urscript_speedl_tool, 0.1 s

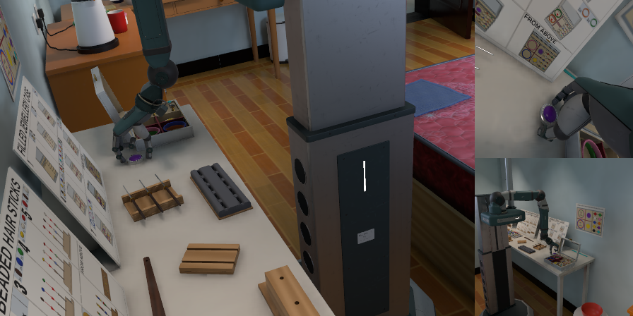R -353 600 1194, -1 100 0, -100 -1 -6, 34, tips 15 12 124, 15 80 125, 6 43 74. Base. Camera 615, -7 47 88, 99 14 0

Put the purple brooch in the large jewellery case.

speedl(in_tool([0.000, 0.000, 0.000, 0.00, 0.00, 0.00]), a=5)
rq_move(211)
set_thumb([0.000, 0.000, 0.000])
set_index([0.000, 0.000, 0.000])
set_middle([0.000, 0.000, 0.000])
set_base([0.000, 0.000, 0.00])
